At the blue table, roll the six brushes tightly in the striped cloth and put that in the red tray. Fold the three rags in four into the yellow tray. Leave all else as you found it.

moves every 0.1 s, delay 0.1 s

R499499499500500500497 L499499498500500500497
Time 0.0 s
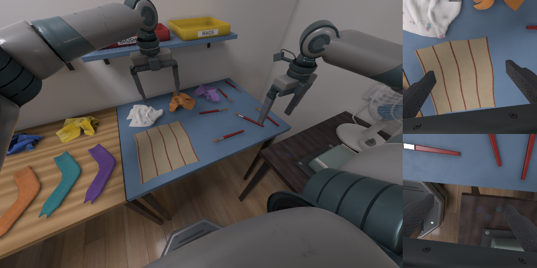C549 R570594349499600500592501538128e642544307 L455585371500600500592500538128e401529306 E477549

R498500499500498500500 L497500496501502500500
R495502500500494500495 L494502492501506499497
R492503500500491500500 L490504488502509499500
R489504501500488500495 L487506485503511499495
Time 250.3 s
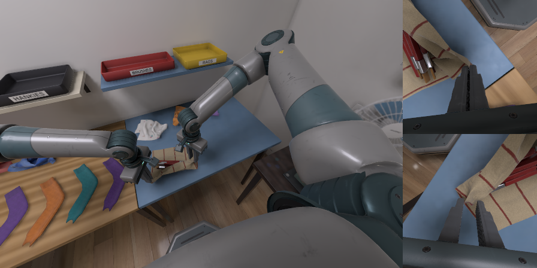C549 R487650334500600500419500558023e553538360 L439649306500600500487500401002e362555282 E477549

R504496498
R505494498500501500504
R506487498500502500500
R507481497500503500500
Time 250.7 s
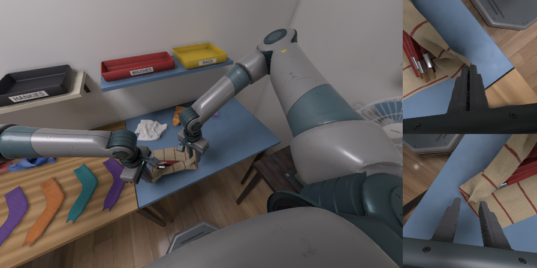C549 R489649333500600500419500559034e555538360 L439649306500600500487500401002e362555282 E477549

R507477497500504500500
R506477497500505500500
R504484498500504500500
R502492499500502500503
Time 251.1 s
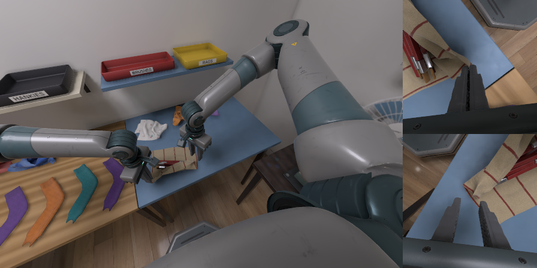C549 R491641333500600500422500563034e559533359 L439649306500600500487500401002e362555282 E477549

hold
hold
hold
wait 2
R495499496499504501500 L500497500500498499500
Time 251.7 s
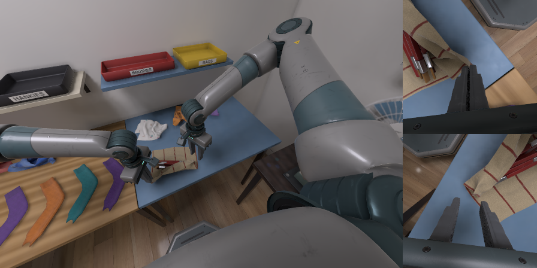C549 R491640333500600500423500564037e560532359 L439649306500600500487500401002e362555282 E477549

R489498492498507503503 L499494501500497498500
R483498488496511505500 L498491502500495498500
R480497486495513506500 L497489502500494497500
R478497485495515506500e495506502 L497487502500494497500
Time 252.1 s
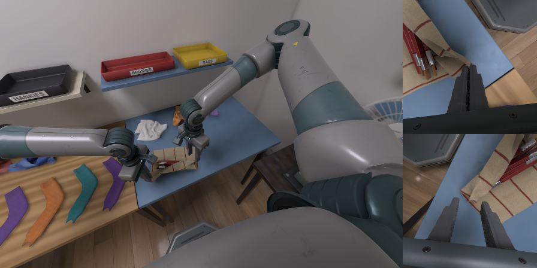C549 R487640330496600497429499571040e559533359 L438647307502600500491500400002e361554281 E477549

R476496485495516506503e494506502 L497487503500493497500
R476497485495516506500e494507502 L497487503500493497500
R479497486495515506500e497509502 L497488503500494497500
R482497489496512506500 L498489502500495497500
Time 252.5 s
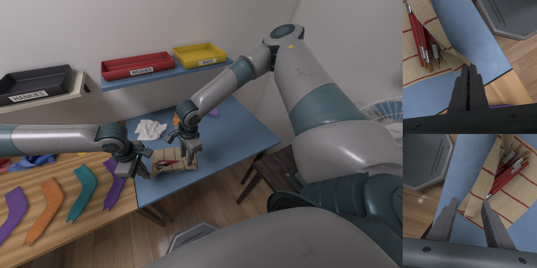C549 R478639325487599492445499583043e557535360 L437642308506600500500500400002e358552278 E477549

R486497491497509504500 L499492501500496498500
R492498494498505503500 L500495500
hold
hold
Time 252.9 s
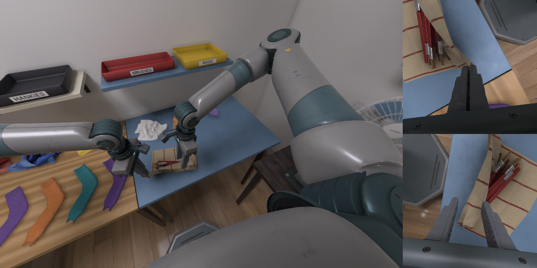C549 R474638323482598490454500589043e556538360 L437640309508600500504500400002e356551275 E477549

hold
hold
R499507499500502500495
R498515499500504500487
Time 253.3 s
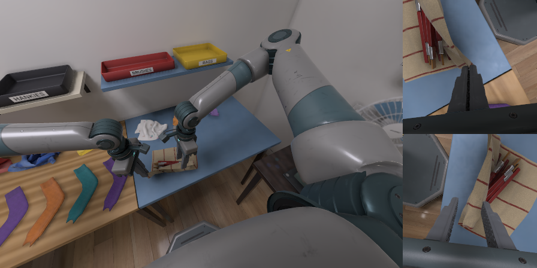C549 R474638323481598490454500589041e556538360 L437640309508600500504500400002e356551275 E477549

R497522499500504500500
R497523499500504500500
R498522499
R499520499501501500494
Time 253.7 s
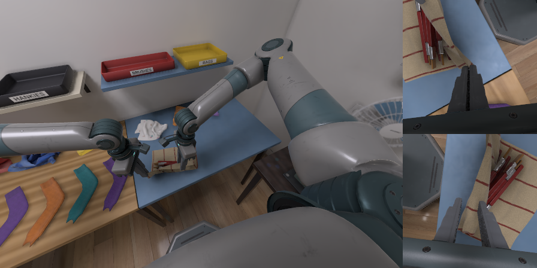C549 R473646323481598491458500591030e555544361 L437640309508600500504500400002e356551275 E477549

R499516500
R500513499500500500488e495509500
R500508499e497505500
R501504499500500501488e500502500
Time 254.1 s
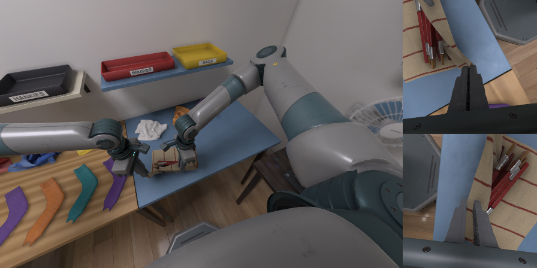C549 R472652323482598491459500591012e553548361 L437640309508600500504500400002e356551275 E477549

R501501499e501501500
R501500498e500500500
Re499500500
hold
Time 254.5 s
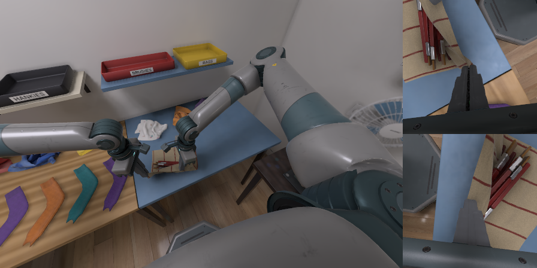C549 R472653322481598491459500591000e553549361 L437640309508600500504500400002e356551275 E477549

hold
hold
R503493499500497500510
R505487500499493501508
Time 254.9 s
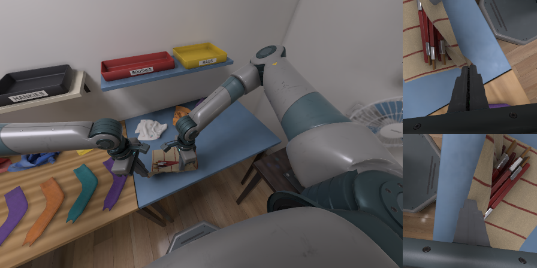C549 R472653322481598491458500591000e553548361 L437640309508600500504500400002e356551275 E477549

R507481501498490502500
R508480502498488503504
R509482503498487504500
R510486502498487504503
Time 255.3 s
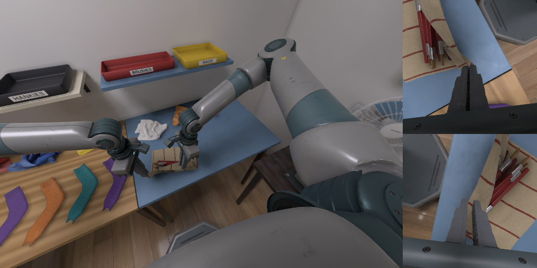C549 R475646323479597487447500585010e557544361 L437640309508600500504500400002e356551275 E477549

R510491502498487504500
R510495502499487505500
R510498502501486506500
R510499502502486508505
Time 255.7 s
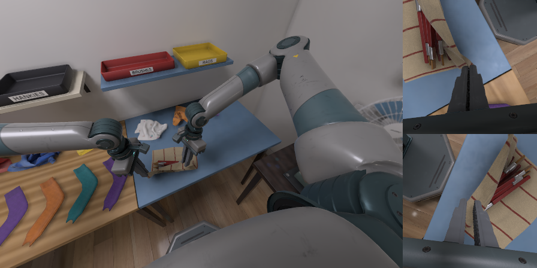C549 R478643324476595482434498575013e565542360 L437640309508600500504500400002e356551275 E477549

R510499502503486509500
R511499503503486510500
R511499502504486511500
R511499503505486511505
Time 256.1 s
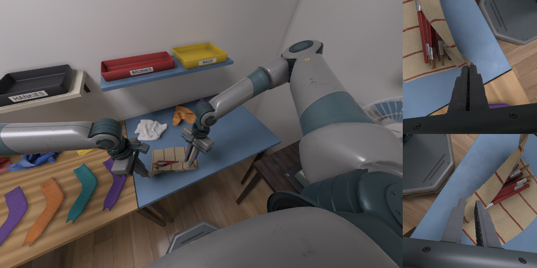C549 R482643325469593480422487562018e575544358 L437640309508600500504500400002e356551275 E477549

R510499502506486512500
R509498502506486512500
R509498502506486513500
R508498502506486513503
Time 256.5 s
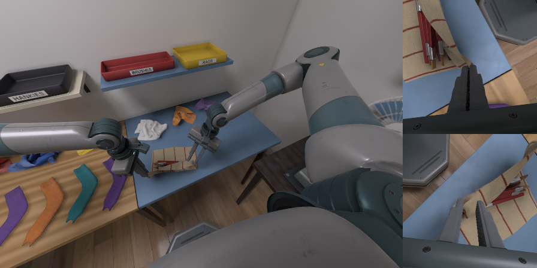C549 R485643327459589480416471546023e587547355 L437640309508600500504500400002e356551275 E477549

R508498502506486512500e527505489
R507498502506487511500e523504490
R507499502506487511500e521504490
R506500501506487512503e520505490
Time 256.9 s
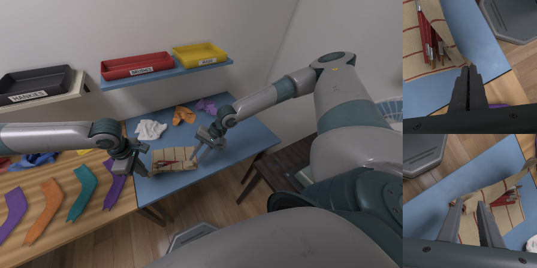C549 R488642328449584479415455528026e597549351 L437639309508600500504500400002e356551275 E477549

R506501501507486512500e518508490
R506502501508485513500
R506503501509485513500
R506504501509486513500
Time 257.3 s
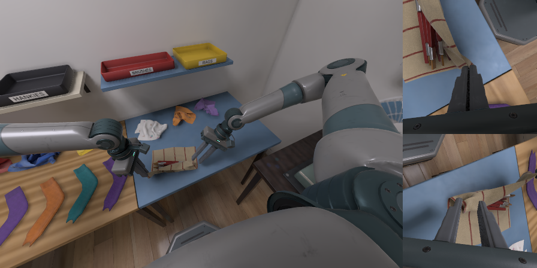C549 R490643329441577477420441509029e605552347 L437640309508600500504500400002e356551275 E477549

R505505500509486513500
R505504500508487512503
R504504500508488512500
R503503500507489510500
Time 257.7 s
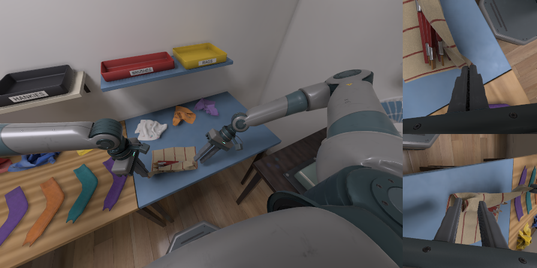C549 R492645330433570474430429489032e611558342 L437640309508600500504500400002e356551275 E477549

R503503499506491509500
R502502499505493507500
R501501499503495504500
hold
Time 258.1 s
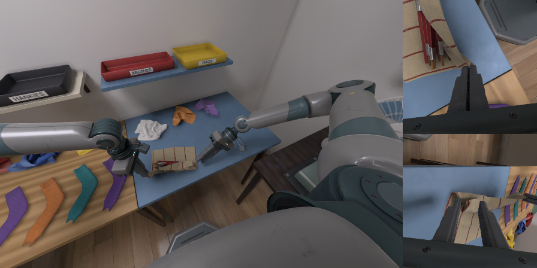C549 R494647330429565471440424477032e616564338 L437640309508600500504500400002e356551275 E477549

hold
R500499498500500500500
hold
hold
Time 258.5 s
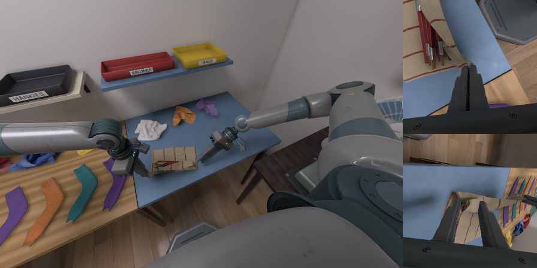C549 R494647330429564471441423475032e616565338 L437640309508600500504500400002e356551275 E477549

hold
R493505497
R487510495500500500503
R482514493e478506515
R481515492
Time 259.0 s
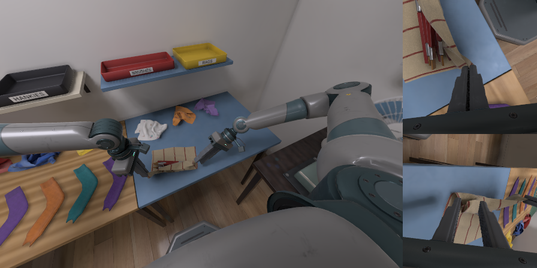C549 R492649329429564471441423475035e614566339 L436640309508600500504500400002e356551276 E477549

R483514493
R486512493500500500497
R489509495
R492507495500500500480
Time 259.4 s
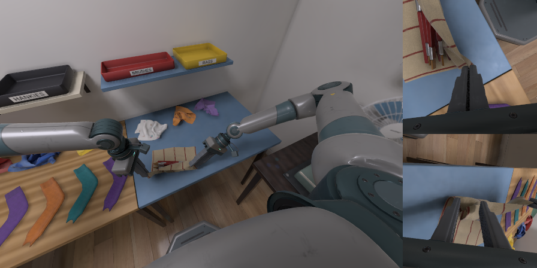C549 R486654327429564470441423475034e607569344 L437640309508600500504500400002e356551275 E477549

R495505497
hold
hold
hold
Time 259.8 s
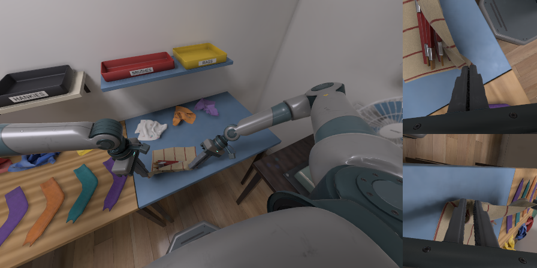C549 R484656326429564470441423476014e604570345 L437640309508600500504500400002e356551275 E477549

R500500498501500500493
R500500498501500500493
R500499499500500500495
hold
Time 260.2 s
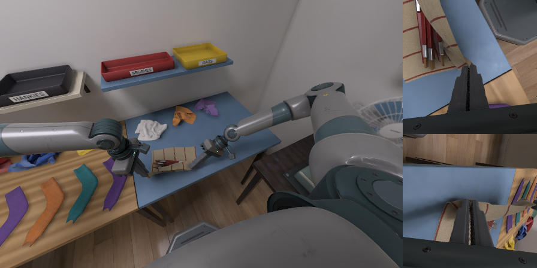C549 R484657326429564471441423475004e604570345 L437640309508600500504500400002e356551275 E477549

R500499499
hold
hold
hold
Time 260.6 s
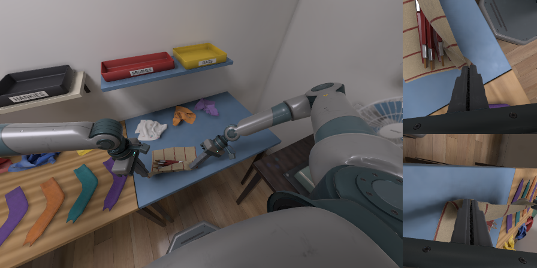C549 R484657326429564470441423475002e604570345 L437640309508600500504500400002e356551275 E477549

hold
hold
hold
hold
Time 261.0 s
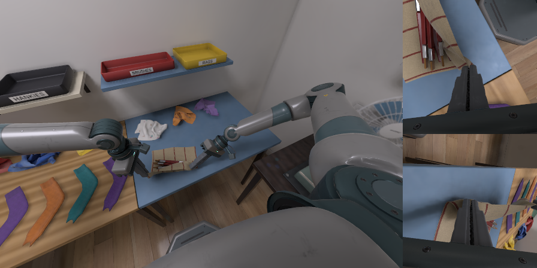C549 R484657326429564470441423475002e604570345 L437640309508600500504500400002e356551275 E477549

hold
hold
hold
hold
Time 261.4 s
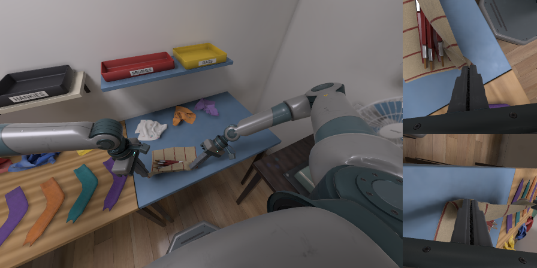C549 R484657326429564470441423475002e604570345 L437640309508600500504500400002e356551275 E477549

hold
R501495497 L500501496499500499500
R502491494 L500502494497500498500
R503487492e501487502 L500504491496500498500
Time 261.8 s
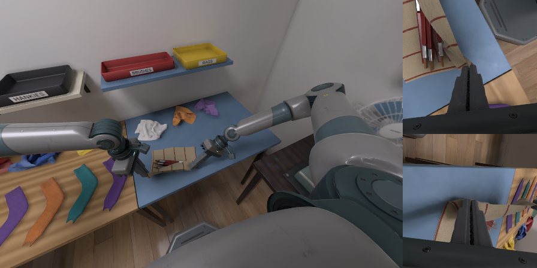C549 R484656326429564470441423476002e604570345 L437640308509600500504500400002e356551275 E477549

R503486490e501486502 L500504489495500498500
R504487489e502487501 L500505487495500498500
R504490488500500499500e504493499 L500506487494500497500
R505494486498501498500 L500508486494500497500
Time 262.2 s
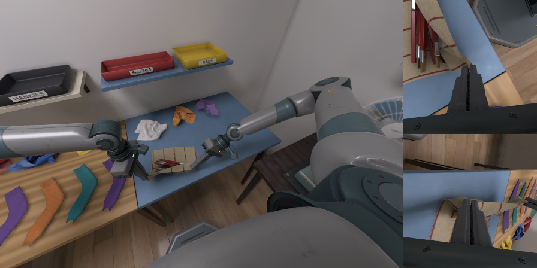C549 R485652323429564471441423475002e605565345 L437642305511599494504494400002e355553274 E477549

R505497483496502496500 L500509485493500497500
R504499480493502493500e497501502 L500511484492500497500
R504500480491503491500 L500512484492500497500
R504501480490503490500 L500511486493500497500
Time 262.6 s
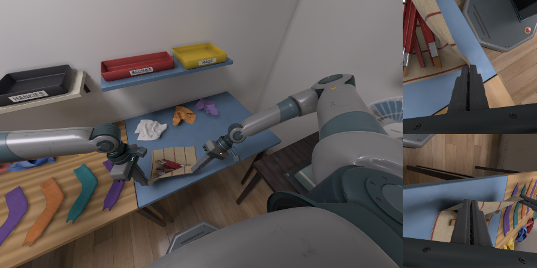C549 R487650318431566469437425480002e606563345 L437645300515598486504485401002e354556273 E477549

R503500484492503492500 L501509488495500498500
R502500490495501495500 L500505492497500499500
R501499494
R500499497499500499500
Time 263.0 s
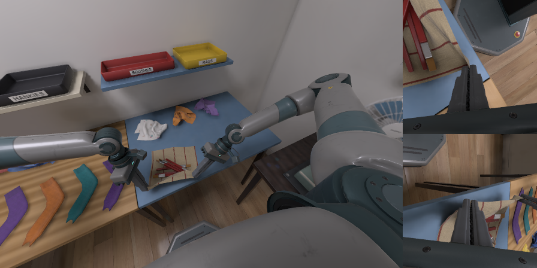C549 R488651313437569464429430490002e604563346 L437649296518596479503478403002e353560272 E477549

hold
L500499499
hold
L500500498
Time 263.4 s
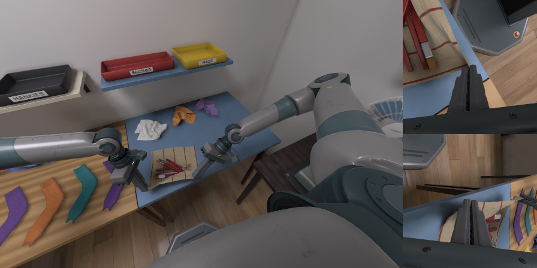C549 R488651312438569463429430490002e603563347 L437649296518596479503478403002e353560272 E477549

L500505495499500499500
L500511492498500499500e500507499
L499516491497500499500e501509500
L499517491498500499500
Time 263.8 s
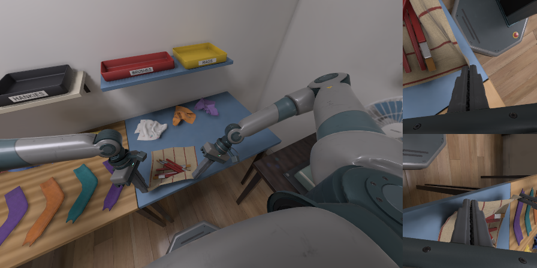C549 R488651312437569463429430490002e603563347 L437651295518596477503476403002e353561271 E477549

L499517492
L499516493
L499514494
L499511496
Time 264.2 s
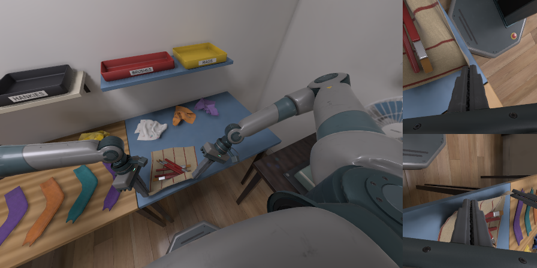C549 R488651312437569463429430490002e603563347 L437657292519595476503475403002e353565271 E477549

hold
hold
hold
hold
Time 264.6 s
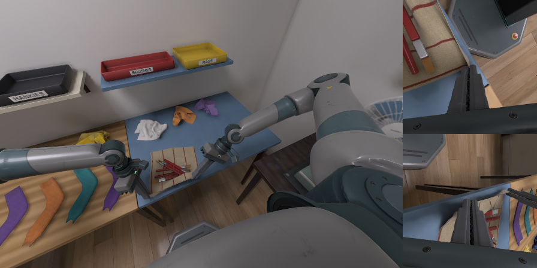C549 R488651312437569463429430490002e603563347 L437660292520595476503475403002e353567270 E477549

hold
L499500499499500501518
hold
hold
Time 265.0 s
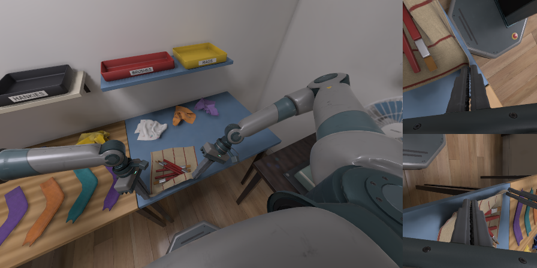C549 R488651312437569463429430490002e603563347 L437660291519595476503474403018e353567270 E477549

hold
hold
hold
L500490500501501500505
L500482500502502501510
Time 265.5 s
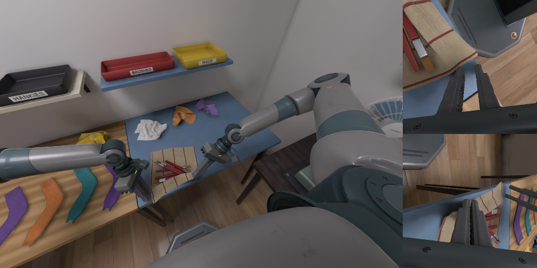C549 R488651312438569463429430490002e603563347 L437660292519595475503474404020e353567271 E477549

L500475501503503501500
L501474502503503502505
L502476506504505502500
L505479511504507502504
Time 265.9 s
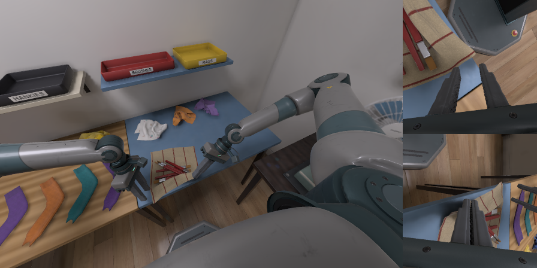C549 R488651312438569463429430490002e603563347 L437653292517596477501477403035e353562271 E477549

L509481517505509501500e512482517
L513482523506511501504e516484521
L516483527507513501500
L519486530507514501503
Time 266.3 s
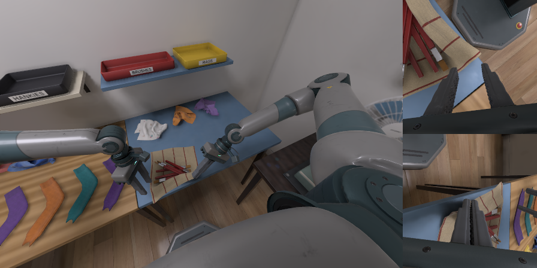C549 R488651312438569463429430490002e604563347 L440645298513597482491483402043e357556277 E477549

L519489531507515502500
L519493531507515502504
L520497531507515503500
L521501532507515503504
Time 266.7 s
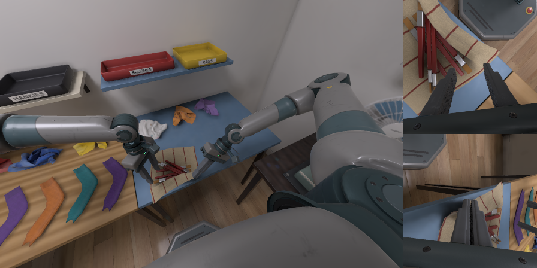C549 R488651312438569463429430490002e603563347 L446641309508599488473491404050e365553286 E477549

L523504533507515503500
L522505533507515503500e531500524
L520505529507514503500e529499521
L516504524506511503500e523499516
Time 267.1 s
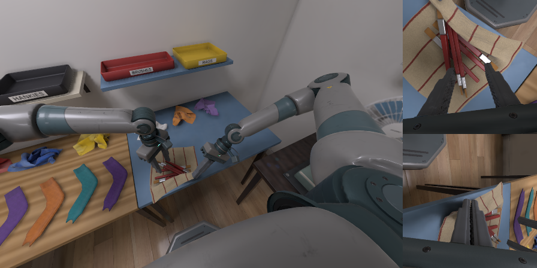C549 R488651312438569463429430490002e603563347 L454643321503600495455496411054e376553295 E477549

L510503514504507501500e514501509
L504501505502503500503
hold
hold
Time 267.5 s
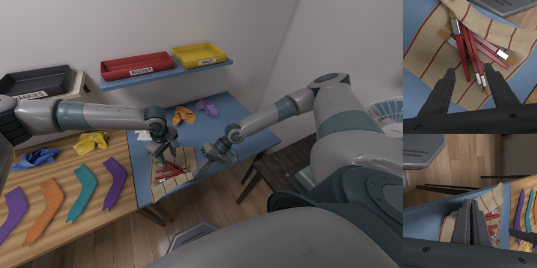C549 R488651312437569463429430490002e603563346 L459644328500600500446500416057e382552299 E477549

hold
L500499499
hold
hold
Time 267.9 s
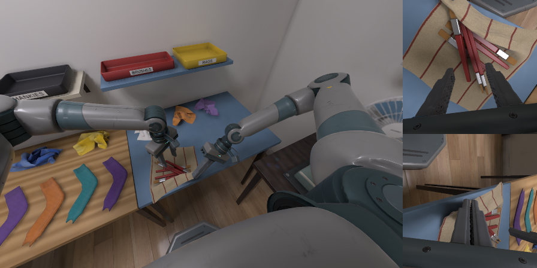C549 R488651312438569463429430490002e603563347 L459644328500600500446500416057e383552299 E477549

L495503498500498500492
L491508497500495500500
L487513497500493500492
L485515497500492500500
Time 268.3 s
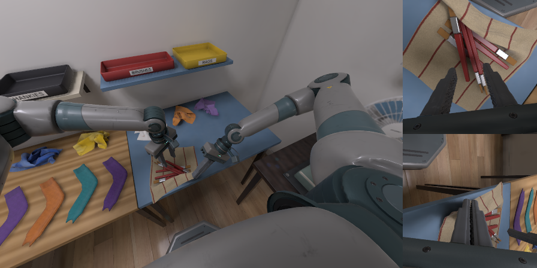C549 R488651312437569463429430490002e603563347 L457645328500600500448500414049e381553299 E477549

L486516497501493500492
L489517497500495500500
L494517497500497500495
L498518498
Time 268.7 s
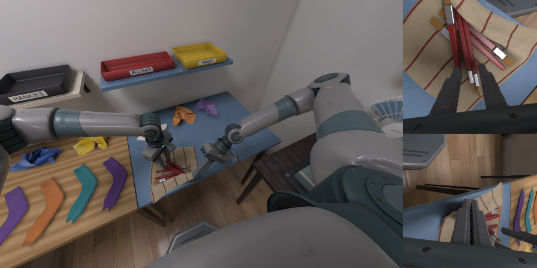C549 R488651312438569463429430490002e603563347 L453651327500600500456500410033e378557296 E477549

L500517499
L500514499
L499508499
hold
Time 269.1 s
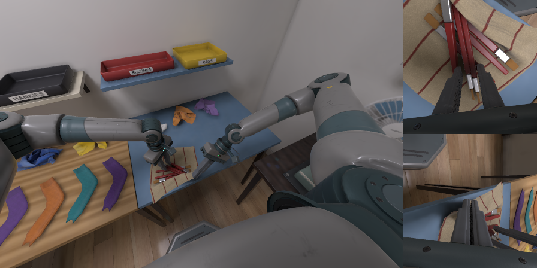C549 R488651312438569463429430490002e603563347 L452658327500600500457500410028e378561296 E477549

hold
hold
hold
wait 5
L499499499500500500492
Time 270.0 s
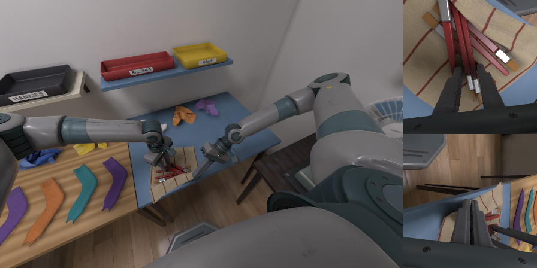C549 R488651312437569463429430490002e603563347 L452659327500600500457500410028e378562296 E477549

hold
L499499499501500500492
hold
L500499498500500500492
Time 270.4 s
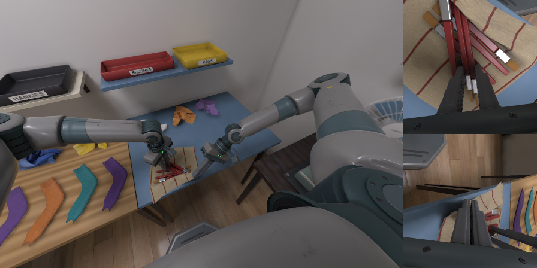C549 R488651312437569463429430490002e603563347 L452659327500600500457500410019e378562296 E477549

hold
L500500499
hold
hold
hold
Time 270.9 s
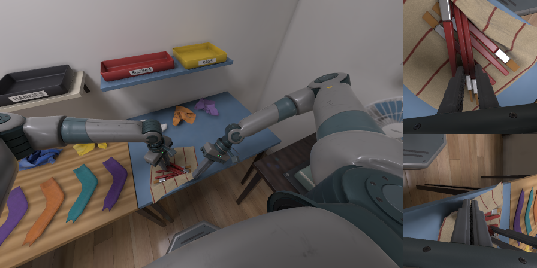C549 R488651312437569463429430490002e603563347 L452659327500600500457500410019e378562296 E477549

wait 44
L497499500
L495498501
L492498502
L491497503
L491497503
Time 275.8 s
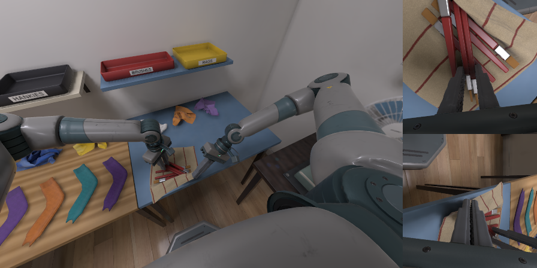C549 R488651312438569463429430490002e603563347 L450658328500600500457500410019e378562295 E477549

L490497503
L490498503
L489497504
L489497504
